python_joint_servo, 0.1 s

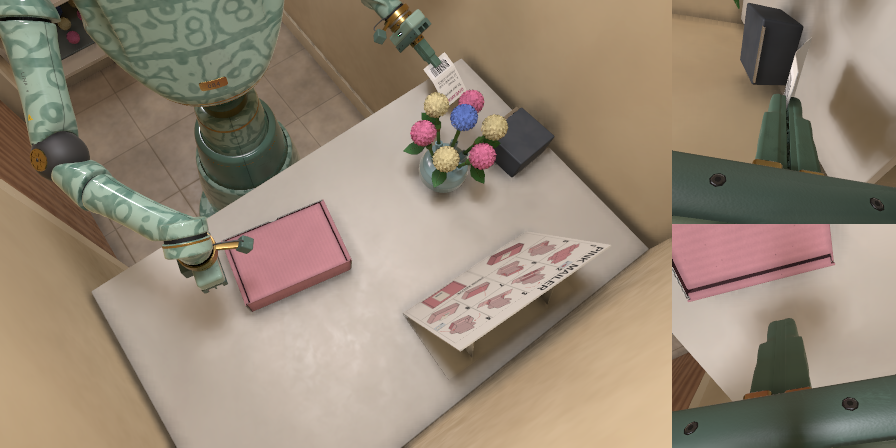R joints 57 12 -57 70 87 -116 -13, 526 -97 159, 3 1 -100, 99 11 3, 0. L joints 28 84 -127 115 -20 -114 107, 150 523 123, 80 44 -40, -36 -17 -92, 0. Torso joints 462. Base. Camera 854 64 1148, -34 9 -94, 30 96 -1
right.servo_j([0.990, 0.217, -0.999, 1.213, 1.516, -2.028, -0.228])
right.gripper.move(0.000)
left.servo_j([0.485, 1.461, -2.222, 2.006, -0.342, -1.986, 1.861])
left.gripper.move(0.000)
torso.move(0.462)
base.move(0.000, 0.000, 0.000)

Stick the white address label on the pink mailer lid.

right.servo_j([0.991, 0.217, -0.998, 1.212, 1.516, -2.028, -0.229])
left.servo_j([0.414, 1.395, -2.231, 2.083, -0.344, -2.097, 1.813])
